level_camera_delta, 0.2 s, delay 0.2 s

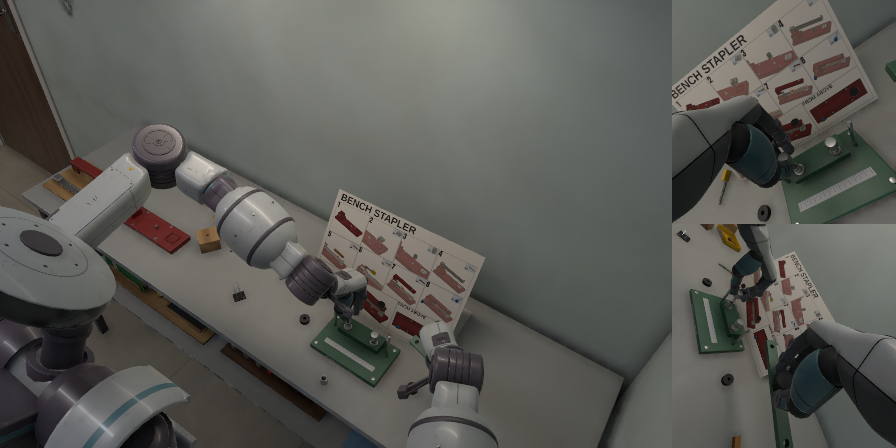R 243 1061 640, 27 95 14, -12 -11 99, 28, tips 21 33 153, 34 82 154, 9 81 154. L 49 1135 831, 1 100 1, -59 1 -80, 9, tips 20 -43 153, 33 -71 154, 8 -73 154. Base. Camera 1250, 1 71 71, 100 -1 0

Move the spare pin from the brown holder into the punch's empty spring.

R500499500500500500485t503531490i498484495m500486495 L499510500500500500491t502485495i499508497m500507497 B500500500
